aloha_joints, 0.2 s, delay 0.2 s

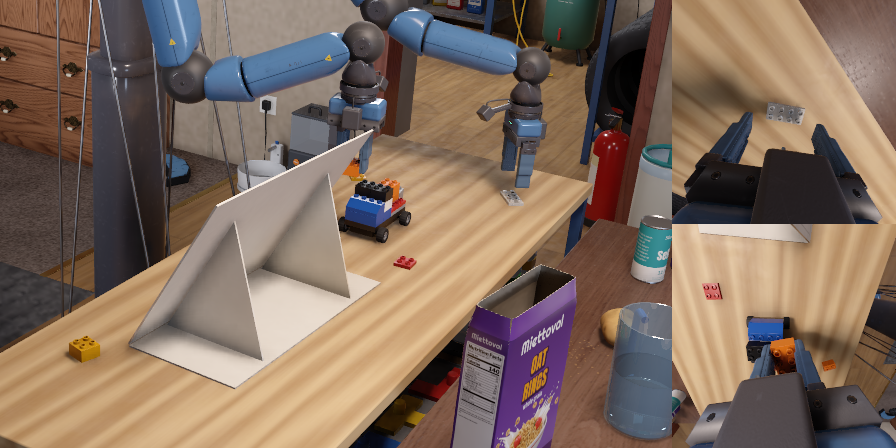R joints -22 7 106 0 -113 100, 439 -68 995, 0 0 -100, -98 -21 0, 31. L joints 7 37 46 0 -83 30, 634 288 918, 0 0 -100, 61 -80 0, 86. Torso joints 819. Base. Camera 1268 -1771 1687, -41 82 -39, 88 47 7
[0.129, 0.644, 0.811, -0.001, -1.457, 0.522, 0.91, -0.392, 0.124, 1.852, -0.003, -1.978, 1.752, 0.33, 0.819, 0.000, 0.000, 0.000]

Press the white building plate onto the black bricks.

[0.128, 0.643, 0.812, -0.001, -1.458, 0.522, 0.91, -0.522, 0.285, 1.654, 0.004, -1.941, 2.057, 0.00, 0.819, 0.000, 0.000, 0.000]
